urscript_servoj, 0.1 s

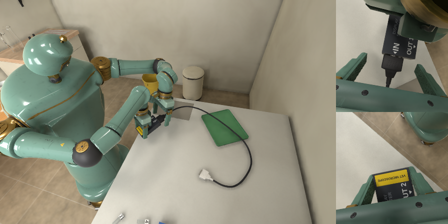R joints 107 -10 -84 82 -141 136 160, 452 89 67, -6 -19 -98, -88 46 -4, 65. L joints 92 47 -58 110 -127 126 78, 511 184 101, -11 -27 -96, -87 48 -4, 98. Torso joints 134. Camera 837 -285 718, -36 60 -72, 89 45 -7
servoj([1.8635, -0.1757, -1.4726, 1.4350, -2.4606, 2.3671, 2.7892]) # right
rq_move(104) # right
servoj([1.5993, 0.8213, -1.0168, 1.9138, -2.2084, 2.1911, 1.3680]) # left
rq_move(27) # left
set_torso([0.134])

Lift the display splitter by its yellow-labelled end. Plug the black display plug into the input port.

servoj([1.8631, -0.1734, -1.4693, 1.4401, -2.4626, 2.3652, 2.7928]) # right
rq_move(127) # right
servoj([1.5977, 0.8205, -1.0165, 1.9166, -2.2092, 2.1904, 1.3713]) # left
